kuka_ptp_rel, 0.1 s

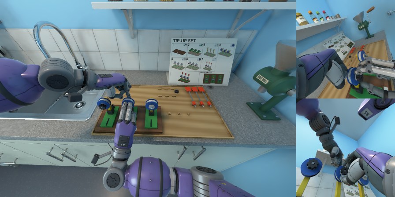R joints 50 3 -86 95 -102 -95 104, 413 98 122, 100 3 3, -2 -30 95, 30, tips 14 24 124, 24 69 125, 6 69 125, -10 40 62. L joints 116 68 -94 126 85 -31 11, 462 101 144, 15 -31 -94, -61 72 -33, 0, tips 21 -44 80, 17 -51 125, 6 -44 74, -10 -40 66. Torso joints 446. Base. Head 2 44. Camera 161 3 425, 72 3 -69, 4 -100 0

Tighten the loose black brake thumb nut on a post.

R: PTP_REL {A1 0.21, A2 0.53, A3 -0.03, A4 0.39, A5 0.08, A6 0.54, A7 -0.65}
R: GRIP(30.6)
R: SET_middle({middle_x 0.0, middle_y 0.9, middle_z 0.0})
L: SET_index({index_x 0.8, index_y 1.7, index_z 0.4})
